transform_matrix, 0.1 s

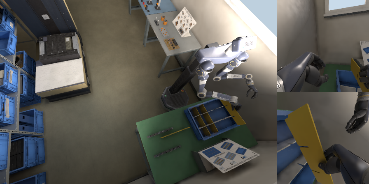R 533 174 1046, 62 5 -78, -18 98 -8, 0, tips 16 40 124, 22 56 125, 4 54 125, -12 51 122, -28 51 109. L 469 366 1143, 59 -41 -69, -79 -44 -41, 25, tips 15 -27 124, 21 -67 125, 4 -67 125, -12 -67 122, -28 -70 109. Base. Camera 470 -1108 2326, -34 20 -92, 33 94 8
right matrix: -0.766 -0.177 0.618 0.533 -0.189 0.981 0.046 0.174 -0.614 -0.082 -0.785 1.046; gripper: 0.000; thumb: 0.016 0.040 0.124; index: 0.022 0.056 0.125; middle: 0.004 0.054 0.125; ring: -0.012 0.051 0.122; little: -0.028 0.051 0.109
left matrix: 0.138 -0.794 0.591 0.469 -0.797 -0.444 -0.410 0.366 0.589 -0.414 -0.694 1.143; gripper: 0.025; thumb: 0.015 -0.027 0.124; index: 0.021 -0.067 0.125; middle: 0.004 -0.067 0.125; ring: -0.012 -0.067 0.122; little: -0.028 -0.070 0.109
base: 0.000 0.000 0.000

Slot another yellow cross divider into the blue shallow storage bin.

right matrix: -0.765 -0.168 0.622 0.532 -0.179 0.983 0.045 0.173 -0.619 -0.077 -0.782 1.031; thumb: 0.016 0.054 0.119; index: 0.021 0.046 0.122; middle: 0.004 0.051 0.124; ring: -0.012 0.049 0.121
left matrix: 0.138 -0.794 0.592 0.468 -0.797 -0.444 -0.410 0.365 0.588 -0.415 -0.694 1.143
